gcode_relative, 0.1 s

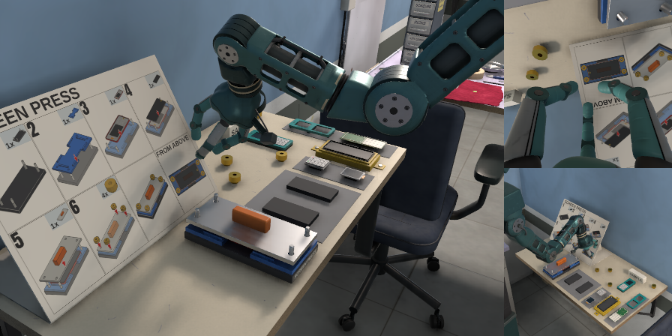R 614 -58 955, 55 -2 -84, 67 62 42, 37, tips 0 -27 153, 23 14 152, -23 13 152. Base. Camera 275 739 1392, 26 -83 -49, -95 -31 3

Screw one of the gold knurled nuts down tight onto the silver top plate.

G91 G1 X-10.7 Y-6.1 Z-2.6 A-4.0 B5.4 C8.8 S37.1
